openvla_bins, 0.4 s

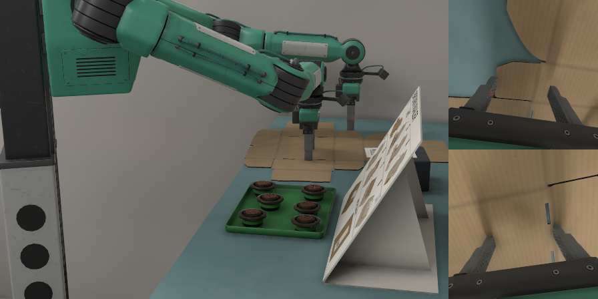R 228 3 2001, 3 96 29, -17 29 -94, 91. L 368 -77 2174, 1 97 22, -18 22 -96, 80. Base. Camera 1475, -2 -96 -29

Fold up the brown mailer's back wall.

128 128 128 128 128 128 211 130 130 130 128 128 128 185 128 128 128
